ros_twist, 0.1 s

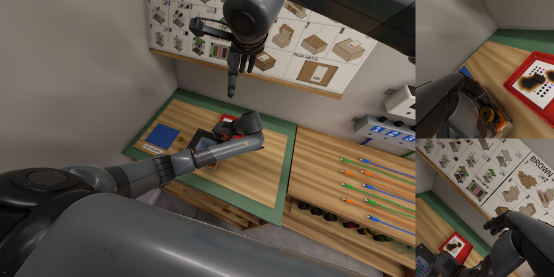R 502 50 454, 0 0 -100, 100 0 0, 96, tips 17 -13 122, 29 106 123, 6 107 125, -18 107 121. L 543 61 103, 0 -1 -100, -32 -95 1, 35, tips 17 -21 124, 26 -72 125, 6 -72 125, -13 -40 67. Base. Head 16 56. Camera 118 20 712, 54 15 -83, 28 -96 0

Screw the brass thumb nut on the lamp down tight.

right_twist: {linear: {x: 0.000, y: 0.000, z: 0.000}, angular: {x: 0.00, y: 0.00, z: 0.00}}
right_gripper: {position: 0.096}
right_thumb: {thumb_x: 0.000, thumb_y: 0.000, thumb_z: 0.000}
right_index: {index_x: 0.000, index_y: 0.000, index_z: 0.000}
right_middle: {middle_x: 0.000, middle_y: 0.000, middle_z: 0.000}
right_ring: {ring_x: 0.000, ring_y: 0.000, ring_z: 0.000}
left_twist: {linear: {x: 0.005, y: 0.001, z: 0.003}, angular: {x: 0.04, y: 0.01, z: -0.03}}
left_gripper: {position: 0.019}
left_thumb: {thumb_x: 0.000, thumb_y: 0.000, thumb_z: 0.000}
left_index: {index_x: 0.000, index_y: 0.000, index_z: 0.000}
left_middle: {middle_x: 0.000, middle_y: 0.011, middle_z: 0.000}
left_ring: {ring_x: 0.000, ring_y: 0.000, ring_z: 0.000}
cmd_vel: {linear: {x: 0.000, y: 0.000}, angular: {z: 0.00}}
head: {pan: 0.00, tilt: 0.00}
